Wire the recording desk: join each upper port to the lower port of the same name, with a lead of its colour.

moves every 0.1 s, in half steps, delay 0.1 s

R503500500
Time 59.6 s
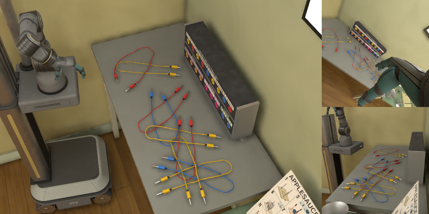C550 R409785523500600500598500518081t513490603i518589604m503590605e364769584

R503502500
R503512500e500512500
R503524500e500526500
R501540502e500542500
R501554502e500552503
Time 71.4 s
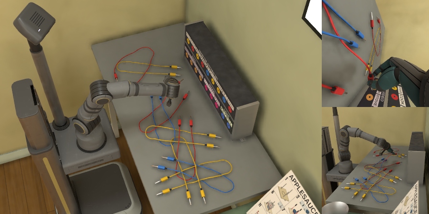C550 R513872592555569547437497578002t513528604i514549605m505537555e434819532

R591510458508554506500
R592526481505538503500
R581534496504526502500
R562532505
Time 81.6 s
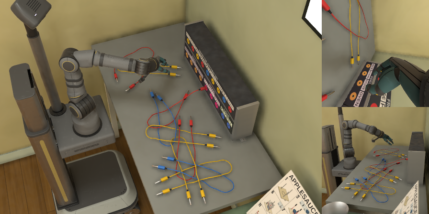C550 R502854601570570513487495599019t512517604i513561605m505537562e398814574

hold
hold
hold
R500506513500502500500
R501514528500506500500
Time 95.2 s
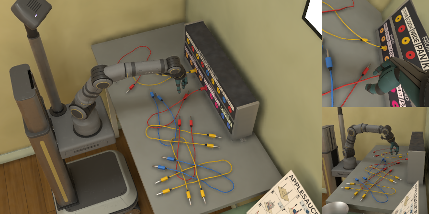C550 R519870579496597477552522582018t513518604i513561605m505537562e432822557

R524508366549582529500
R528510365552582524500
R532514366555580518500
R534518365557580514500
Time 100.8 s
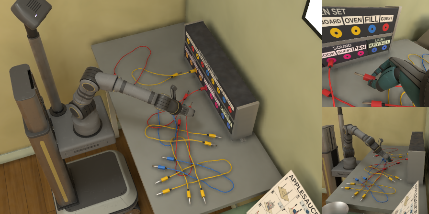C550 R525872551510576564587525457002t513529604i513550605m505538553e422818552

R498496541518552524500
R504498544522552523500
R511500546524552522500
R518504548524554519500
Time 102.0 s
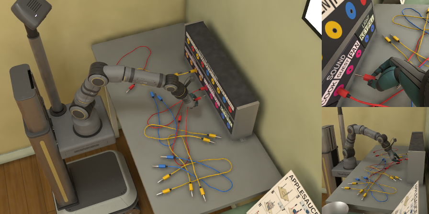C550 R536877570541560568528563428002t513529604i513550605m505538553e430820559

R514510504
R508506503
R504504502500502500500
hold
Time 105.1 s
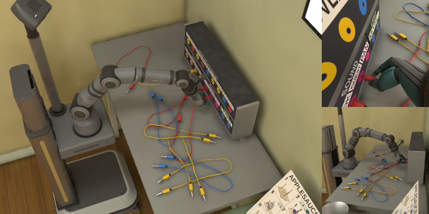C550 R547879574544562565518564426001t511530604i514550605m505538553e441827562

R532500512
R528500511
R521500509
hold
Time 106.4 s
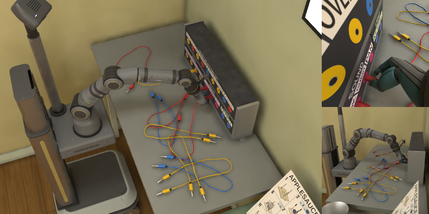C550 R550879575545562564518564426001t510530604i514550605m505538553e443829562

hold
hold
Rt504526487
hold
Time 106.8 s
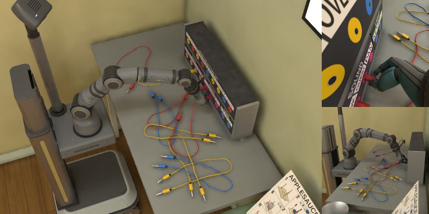C550 R549879575545562564518564425001t510530604i514550605m505538553e443829562

hold
R499498498
hold
hold
hold
R500498500
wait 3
Rt504526488
hold
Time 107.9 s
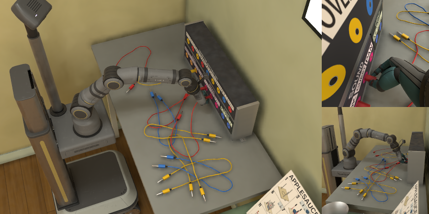C550 R550879575545562564518564425001t509530603i514550605m505538553e443829562

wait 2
Rt503521491i504477489
Rt501508497i501491497
Rt500499500i501500500
Ri501501500
Rt500499500i500502500
R500500500t500498500i500502500
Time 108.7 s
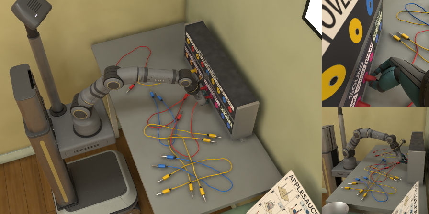C550 R549879575545562564518564425004t509528604i514552606m505538552e443829562

Rt501494500i500504500m500500501
Rt502490500i499509499m500499505
Rt503491501i499507500m500498506
Ri499504500m500499506
Rm500500505
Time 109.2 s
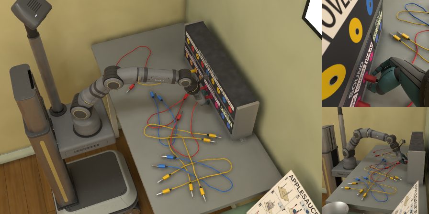C550 R549879575545562564518564426015t511520604i513560605m505537556e443829562

hold
R499498498t501500500m500500503
R488492495
R472482489499502498500
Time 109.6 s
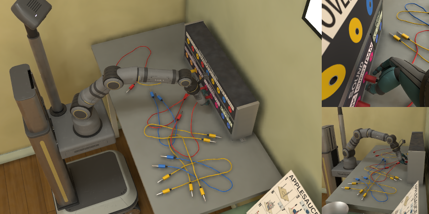C550 R549879575545562564518564425018t512518605i513561606m505536561e443829562

R446464478493504498500
R422446462486510496500
R408446434474518494500
R406454404461528491500
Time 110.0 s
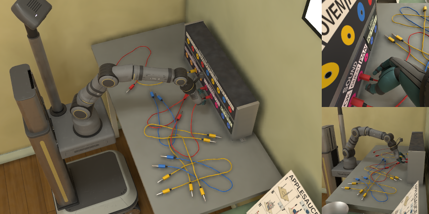C550 R543875573546563562517562424018t513518605i513561606m505536562e436824562

R421474378451536492500
R442488365444540493500
R479504365439542494500
R514514372436544497500
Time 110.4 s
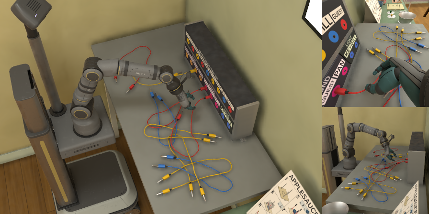C550 R531870556557572539506543410018t513518605i513561606m505536562e422817564

R542526390441540498500
R556536412448536500500
R551540437459526501500
R538542462470520502500
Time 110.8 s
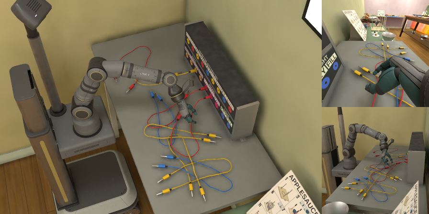C550 R534873537562578503486515402018t513518605i513561606m505536562e429820566

R523536480480512501500
R512528490
R506518495494504500500
R503510497
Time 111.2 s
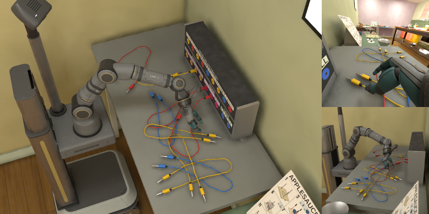C550 R538879532561578487478501403018t513518605i513561606m505536562e438825568

hold
R500502500
hold
hold
R509504498t500501500i500498500
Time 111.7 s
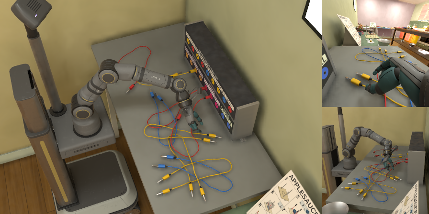C550 R539880531561578486477500403018t513518605i513561606m505536562e438826568

R519508494500502500500t500506499i500494499m500500499
R536516490500504500500t500503500i500497500m500501500
R552522487t500504499i500496499
R556534489500504500500t501507498i501493498m500500499
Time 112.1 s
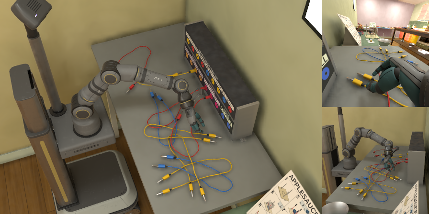C550 R542882530561578485476500403013t513521604i513557605m506537562e441827568

R553542491500504500500t500500501i500501500m500500501
R539546496t500498501
R524544498i499504501m500500501
R513536500e517520496
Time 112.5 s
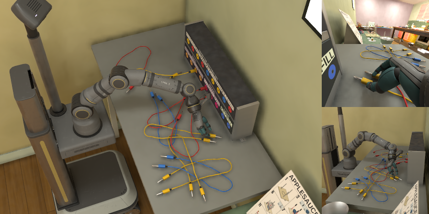C550 R549888529560578484474500404012t513522605i513557605m506537563e449835568

R506524500t500503500i500498500e509510495
R502514499t500506500i500496500
hold
Rt500505500i500496500
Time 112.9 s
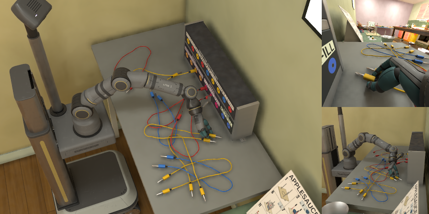C550 R550892529560578484473500404008t513525605i513554605m506537563e451837567

Rt500505500i500496500
Rt499505500i500496500
Rt499502500i500499500
Rt500506498i501494498m500500499
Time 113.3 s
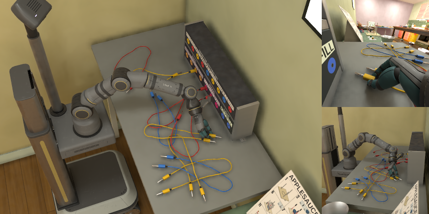C550 R550892529560578484474500404004t513528605i513552606m506537563e451837567

Rt501511495i502489496m500500497
Rt501514494i502487495
Rt500509497i501492498m500500497
Rt500506498i501495498m500500497
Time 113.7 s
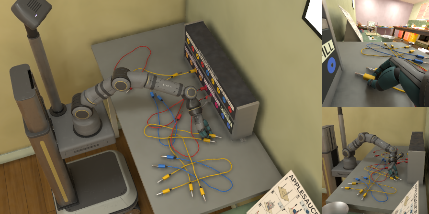C550 R550892529560578484474500404002t513529604i513551605m506537560e451837567

R499488498
R495476497i501494498m500500497
R481452493
R464432486
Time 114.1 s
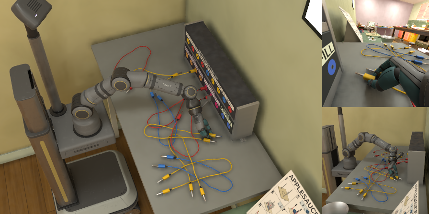C550 R550890529560578484474500404003t513529604i513551605m506537557e451837567

R442420479m500500498
R425418472
R419430470
R423444472t500507498i501493498m500501498
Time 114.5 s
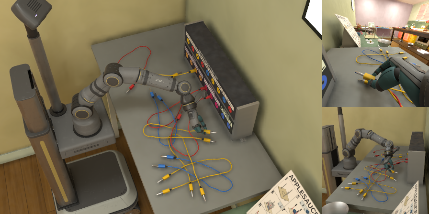C550 R542879526560578484474500404003t513529604i513551605m506537555e443829566

R439460479t500509497i501491497
R457474484t501510497i502489497
R475484490t500509497i501491497
Rt500506498i501494498
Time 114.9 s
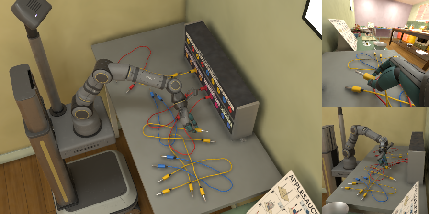C550 R532872523560578484474500404003t513529604i513551605m506538553e433822565

hold
hold
hold
R500496503504496499500
R496494514509492498500
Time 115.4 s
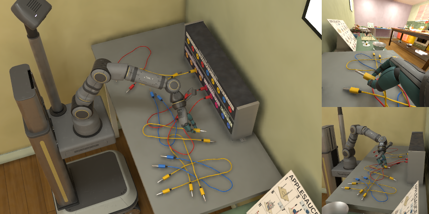C550 R531872522560578484474500404003t513529604i513551605m506538553e432821565

R484490546516486497500
R471490586520482496500
R460490622524478495500
R453492644526476496500t500509498i501492498
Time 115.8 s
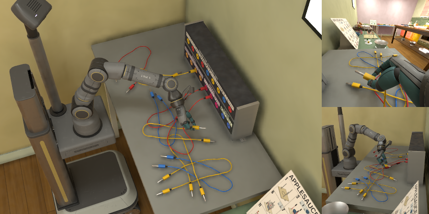C550 R530871527562578492479506402003t513529604i513551605m506538553e427819565

R449494655527476498500t501511497i502490497
R449496661526476499500t501512496i502488496
R450498662527478501500t501514495i502486495
R453498662527478501500t501515494i502484494
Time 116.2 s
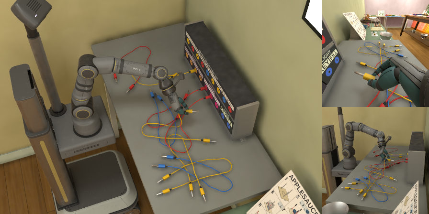C550 R522870550564576510491520402002t513530604i513551605m506538553e416815566

R454500661525478502500t502516494
R458500663525478502500
R460502664525478502500t502515494
R462504665525478502500
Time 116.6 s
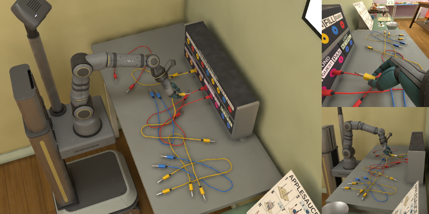C550 R515869576562574527502533406002t513530604i513551605m506538553e410814567

R465506665525478502500t502513496i502486495
R468506665525478505500t501507498i501491497m500500499
R472508667525478505500t501505499i501493498
R478512667524478506500
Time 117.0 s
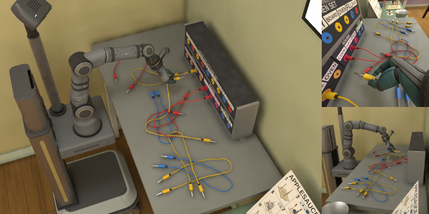C550 R510870601557570543512545411002t513530604i513551605m506538553e409814569

R487518665524478506500t502507498
R496526657524480506500
R509530635524482506500
R519534611520484504500i501492498
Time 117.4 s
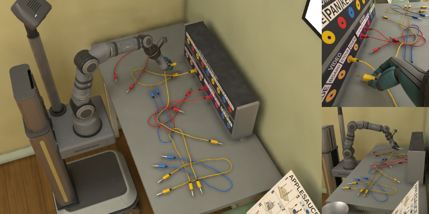C550 R507872627550565557520555419003t512529604i513551605m506538552e415816574

R525532578514488504500t503509497i502490497
R527530553510490502500t502508498i501492498
R525522532507494502500t502507498i501493498
R520516517t502506498
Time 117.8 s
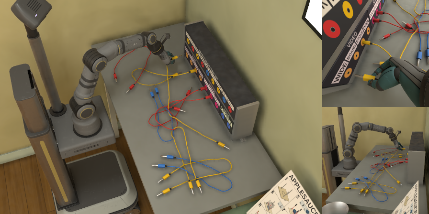C550 R510877642544561566525562426003t513529604i513551605m506538552e423819580

R514510507
R510506502
hold
hold
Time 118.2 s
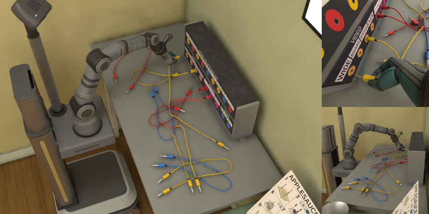C550 R512879645542560568525564427003t513529604i513552605m506538552e426821581

hold
hold
R500500500500504500500
R499498498500508500500
R497498500500516500500
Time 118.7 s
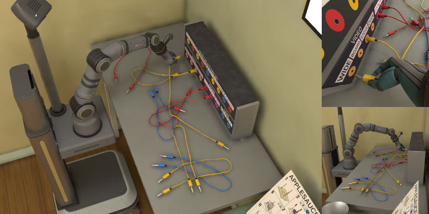C550 R513879645543560568525564427003t513529604i513552605m506538552e426821581

R499496498502520499500
R499496498502522499500
R499496498502520499500
R499496498500516500500
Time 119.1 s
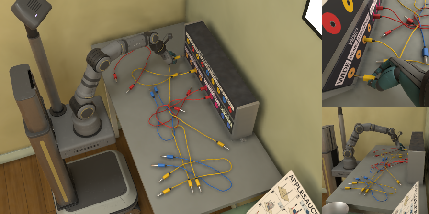C550 R513879645549559564519564426003t513529604i513552605m506538552e426821582

hold
R500498500500506500500
hold
hold
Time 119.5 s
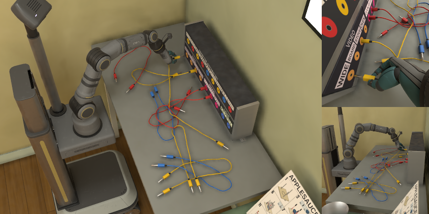C550 R512879644553559560514564425003t513529604i513552605m506538552e426821583

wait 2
R503498500
R507498502500502500500
R511498504
R514498504e515508503
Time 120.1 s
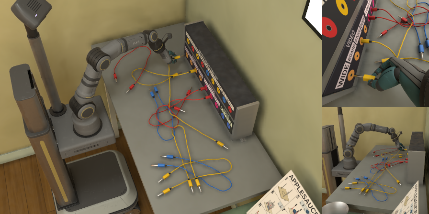C550 R513879645553559560514564425003t513529604i513552605m506538552e426822584

R514498504
R514500504
R514500504
R514500504
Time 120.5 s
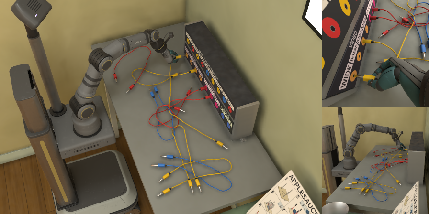C550 R515879645554559560513564424003t513529604i513552605m506538552e428823584

R514500504
R514500504
R514498504
hold
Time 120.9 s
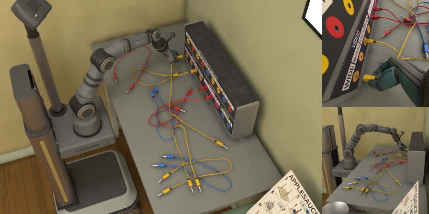C550 R517879646554559560513564424003t513529604i513552605m506538552e430824585

hold
hold
hold
R506500500t501511496i502489496m500500501
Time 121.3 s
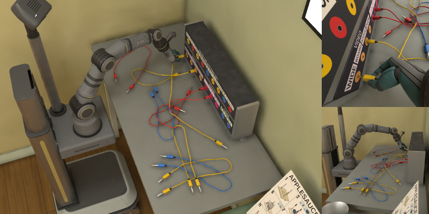C550 R518879646554559560513564424003t513529604i513552605m506538552e431825585

R514500504t501512496i502488496
R523500509t501513496i502487495
R530498511t502514496i502486495
R535498512t503516494i503483493
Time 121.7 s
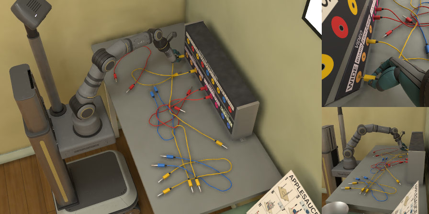C550 R519879647554560560513564424002t512530604i513552605m506538553e432825586

R535500510t504519492i504480491
R533500511t505521491i505477490
R529500509t505523489i505474488
Rt506525487i506472486
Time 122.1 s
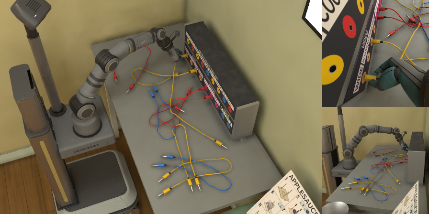C550 R523879648554560560513564424000t510532603i513552605m506538553e435828588

R517500504
Rt507524488
R515500503
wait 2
R503500497
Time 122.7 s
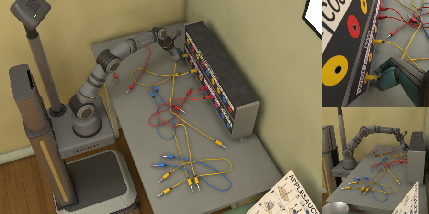C550 R524879649553560559512564424000t508533603i513553605m506538553e436829589

R492500494
R490500495
R493500495
hold
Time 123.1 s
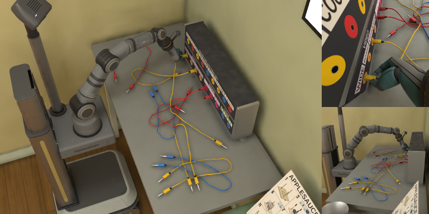C550 R523879648554559560513564424000t510532603i513552605m506538553e435828588

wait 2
Rt503520491i504479491
Rt501507498i501493498
R497498497t500499500i500501500
Rt500499500i500501500
Rt500499500i500502500
Rt500499500i500502500
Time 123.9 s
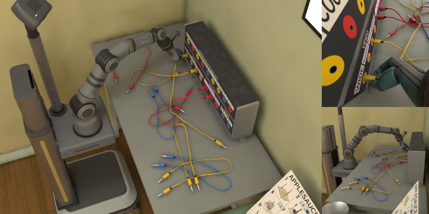C550 R523879648554559560513564424004t511530604i513554605m506538553e434828588

Rt500493500i500506500m500500501
Rt501489500i500508500m500499504
Rt502490500i500506500m500498506
Ri500502500m500499506
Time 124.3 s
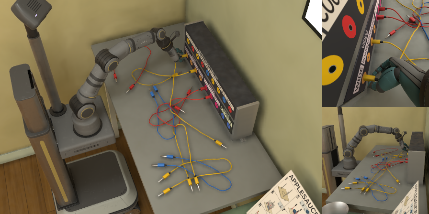C550 R522879648554559560513564424011t511524604i513559605m506538554e434828588

Rm499500505
hold
R499498498m500500502
R489490494
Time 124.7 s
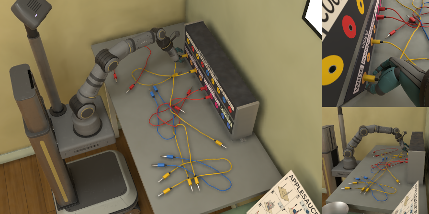C550 R522879648554559560513564424018t512518604i513561605m505537561e434828588

R474480488499496498500m500500501
R451460474493484498500
R432448461487468498500
R430448444482452494500
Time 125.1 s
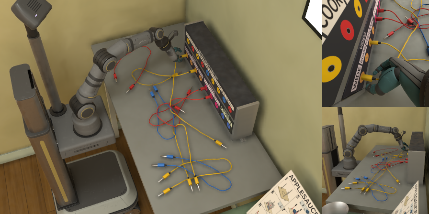C550 R519876647553559560515564424018t512518604i513561605m505536562e431825586

R438460432478440493500
R454476429478434490500
R466488427478436490500
R474494430480438489500
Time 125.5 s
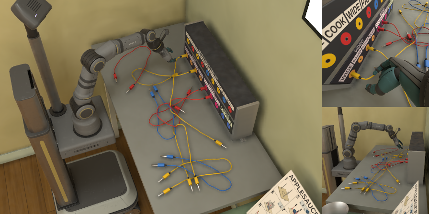C550 R509870638538564567538555426018t512518604i513561605m505536562e419817576

R479496433481442487500
R483498438485446486500
R484498442487450485500
R487500445488452486500
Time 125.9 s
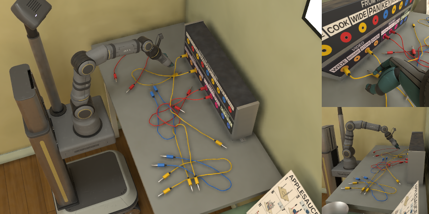C550 R504869628521569569563545437018t512518604i513561605m505536562e411814570

R485502446488456486500
R487502448491458487500
R487502451491458487500
R488502452493460485500
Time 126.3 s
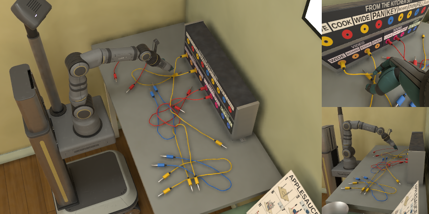C550 R502869620509572569579536451018t512518604i513561605m505536562e404814567

R489504454494460487500
R489504454494460487500
R488506452494460487500
R488506452495460485500
